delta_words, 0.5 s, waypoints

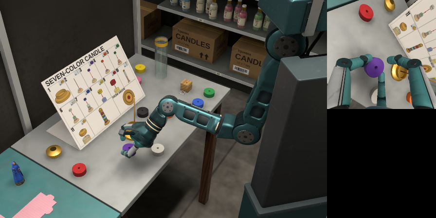R -119 1024 1019, -56 76 33, 25 -22 94, 45, tips 0 -34 152, 21 12 149, -30 18 152. Base. Camera 1114, 1 64 77, 100 -1 0

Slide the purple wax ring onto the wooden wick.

R up 14 tipaway 0 close 14t500505499i504503502m506497499 B500500500
